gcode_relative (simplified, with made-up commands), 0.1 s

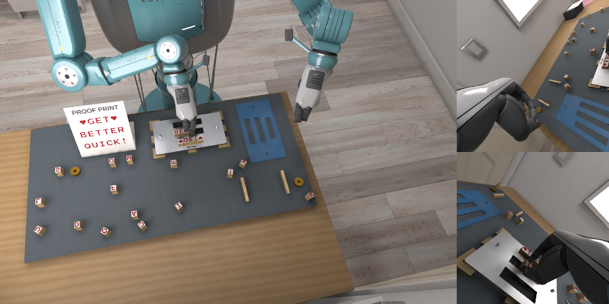R 397 5 57, 11 1 -99, 99 -3 11, 2, tips 15 34 124, 16 59 125, 7 44 63. L 482 270 185, 0 0 -100, -91 42 0, 0, tips 17 -42 106, 19 -54 107, 7 -44 68. Base. Camera 868 -30 876, -41 14 -90, 22 97 5

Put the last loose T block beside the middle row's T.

T1 G91 G1 X0.9 Y0.4 Z-1.7 A-0.4 B1.6 C0.0 S0.0
